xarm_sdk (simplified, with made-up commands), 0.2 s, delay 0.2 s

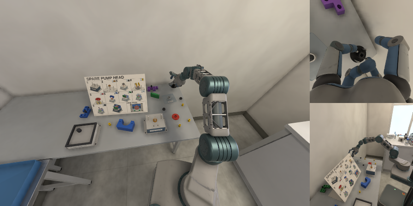R 811 158 933, 46 35 -82, 61 -80 0, 43, tips 0 -30 157, 62 0 158, 0 32 161, 23 0 98. Base. Head 12 49. Camera 18 178 1544, 65 13 -75, 20 -98 0
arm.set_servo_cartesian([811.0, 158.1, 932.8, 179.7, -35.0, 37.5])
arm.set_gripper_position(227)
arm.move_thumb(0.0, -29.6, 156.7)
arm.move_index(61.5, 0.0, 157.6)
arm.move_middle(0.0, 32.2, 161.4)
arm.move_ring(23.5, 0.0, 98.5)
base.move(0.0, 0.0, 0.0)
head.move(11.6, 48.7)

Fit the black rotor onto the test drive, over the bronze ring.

arm.set_servo_cartesian([708.6, 180.3, 968.2, 179.8, -34.4, 32.9])
arm.set_gripper_position(149)
arm.move_thumb(0.0, -23.9, 154.8)
arm.move_index(61.9, 0.0, 157.6)
arm.move_middle(0.0, 22.3, 158.8)
arm.move_ring(23.4, 0.0, 98.9)
